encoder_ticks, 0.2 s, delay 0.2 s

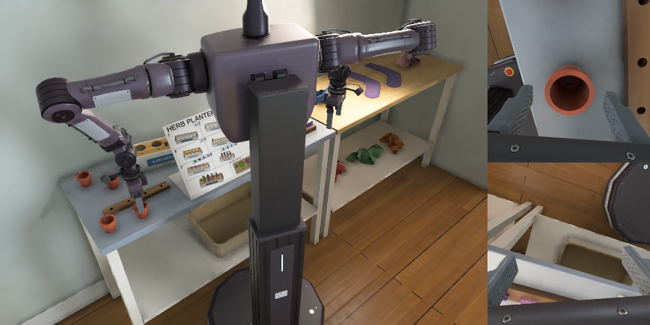R joints 68 100 -91 127 -70 -10 71, 277 -400 198, 0 0 -100, -70 72 0, 110. L joints 70 100 -127 118 -36 -20 13, 186 418 69, -1 0 -100, 99 11 -1, 74. Torso joints 870. Base. Camera -915 315 985, 78 -21 -59, -29 -96 -4
2827,3186,1008,3494,1256,1929,2855,110,2841,3186,607,3395,1639,1819,2197,74,870,0,0,2048

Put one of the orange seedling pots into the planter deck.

2826,3186,1006,3494,1260,1928,2854,110,2798,3140,604,3365,1691,1821,2207,74,872,0,0,2048
